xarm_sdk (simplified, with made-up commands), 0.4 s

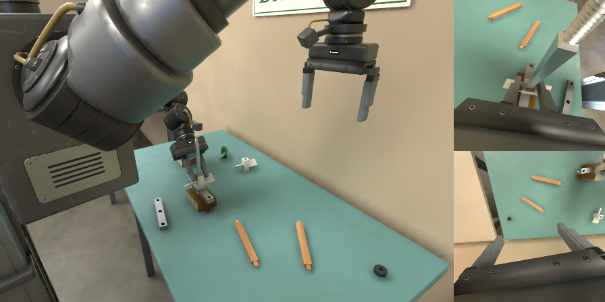R 488 -323 377, 0 0 -100, 0 100 0, 110. L 387 34 101, -10 -67 -74, -99 14 0, 34. Base. Camera -1 -584 531, 57 70 -43, 77 -64 -2
right.set_servo_cartesian([487.8, -322.8, 376.6, 180.0, 0.0, -180.0])
right.set_gripper_position(850)
left.set_servo_cartesian([387.2, 33.6, 101.5, 180.0, -42.4, -98.2])
left.set_gripper_position(259)
base.move(0.0, 0.0, 0.0)

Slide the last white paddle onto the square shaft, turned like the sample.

right.set_servo_cartesian([508.8, -270.4, 338.6, 175.0, 2.6, -170.0])
right.set_gripper_position(465)
left.set_servo_cartesian([396.4, 68.8, 131.4, 180.2, -41.9, -97.4])
